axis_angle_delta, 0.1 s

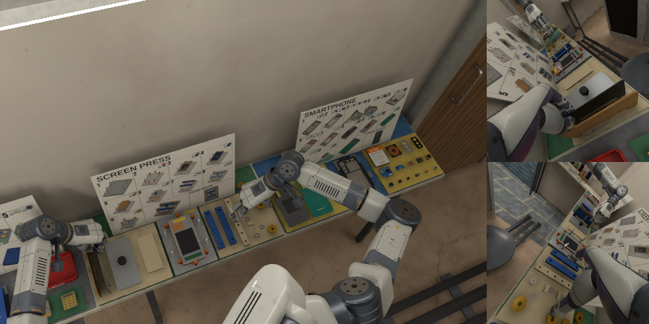R 477 -200 119, 0 0 -100, 0 100 0, 96, tips 15 -12 123, 23 101 126, 6 105 125, -10 40 66, -21 40 59. L 554 270 72, -1 0 -100, 0 100 0, 0, tips 15 -39 124, 24 -52 126, 6 -52 125, -10 -42 56, -22 -42 51. Base. Camera -12 158 1404, 44 -27 -86, -40 -91 8

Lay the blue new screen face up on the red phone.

right position: 0.0 0.7 0.1; rotation: 1.00 0.00 0.00 1.0; thumb: 0.0 0.4 0.1; index: 0.0 0.2 -0.1; middle: 0.0 -0.2 0.0; ring: 0.0 0.0 -0.1; little: 0.0 0.0 0.0
left position: 0.0 0.0 0.3; thumb: 0.1 -1.1 -0.3; index: -0.2 0.7 -0.2; middle: 0.0 0.5 -0.3; ring: 0.0 0.0 0.0; little: 0.0 0.0 0.1
base: 0.0 0.0 0.0
